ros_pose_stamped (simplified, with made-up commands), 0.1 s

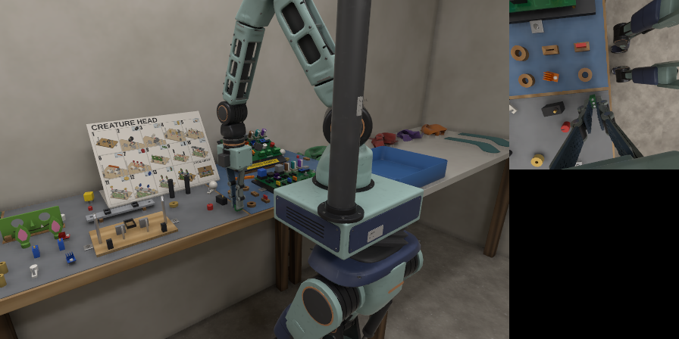R 322 137 37, 0 0 -100, -99 -16 0, 10. Base. Camera -444 580 448, 79 -53 -33, -56 -82 -3
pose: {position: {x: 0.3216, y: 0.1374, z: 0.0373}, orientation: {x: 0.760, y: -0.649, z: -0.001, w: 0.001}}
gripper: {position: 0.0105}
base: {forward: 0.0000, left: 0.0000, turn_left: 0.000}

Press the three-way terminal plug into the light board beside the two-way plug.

pose: {position: {x: 0.3218, y: 0.1364, z: 0.0673}, orientation: {x: 0.760, y: -0.650, z: -0.001, w: 0.002}}
gripper: {position: 0.0000}
base: {forward: -0.0001, left: 0.0000, turn_left: 0.000}
